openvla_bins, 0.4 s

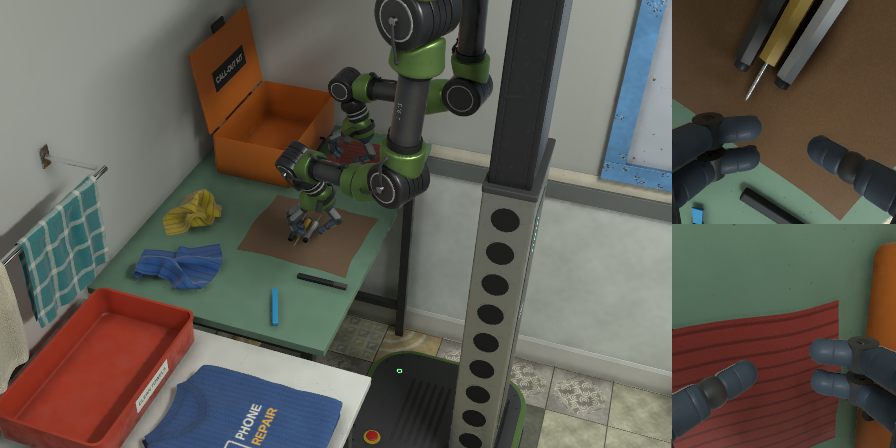R 30 -179 2408, -27 71 65, -90 -42 9, 33, tips 0 -26 129, 12 25 131, -12 25 130. L -64 23 2196, -16 76 63, 98 4 21, 30, tips 0 24 130, 12 -23 130, -12 -23 131. Base. Camera 1401, 1 -80 -60

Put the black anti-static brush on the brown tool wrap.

128 128 128 128 128 128 68 128 128 128 128 128 128 128 128 128 131 141 106 134 93 91 61 128 128 128 128 128 128 128 128 128 128 128 128
